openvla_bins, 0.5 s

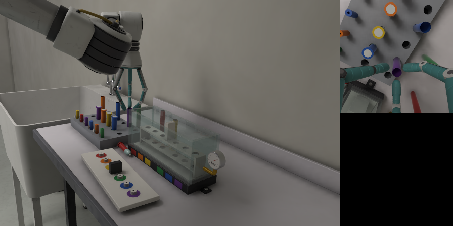R -146 -22 1036, -6 95 30, 79 -15 60, 27, tips 0 -21 200, 17 10 199, -17 10 199. Base. Camera 411, 5 -95 -30

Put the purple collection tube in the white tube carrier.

128 130 129 128 128 128 34 128 131 127 126 127 128 130 127 128 128 128 128
